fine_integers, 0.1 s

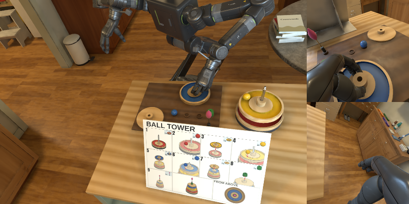R 501 38 262, 0 0 -100, 100 0 0, 96, tips 15 -12 123, 21 106 124, 4 106 125, -13 107 122, -28 104 102. L 339 439 47, 19 -37 -91, -88 -47 0, 27, tips 14 -26 124, 24 -68 125, 6 -68 125, -10 -40 64, -21 -39 58. Base. Camera 933 1018 885, -34 -60 -73, -74 65 -19
50143,3773,26179,-22215,-22213,37,9600,1493,-1205,12306,2112,10565,12424,394,10634,12532,-1255,10669,12162,-2815,10436,10222,33876,43940,4737,24565,-14755,5401,2726,1437,-2568,12392,2403,-6784,12499,611,-6804,12483,-975,-4015,6415,-2124,-3908,5780,0,0,0

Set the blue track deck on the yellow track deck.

50154,3798,26178,-22218,-22214,41,9600,1492,-1200,12307,2112,10562,12425,393,10631,12533,-1256,10666,12164,-2815,10434,10224,33860,43941,4983,24563,-14750,5397,1157,1801,-5398,11408,2222,-5383,12122,562,-5412,11992,-975,-4014,6128,-2010,-3953,5545,7,-12,3
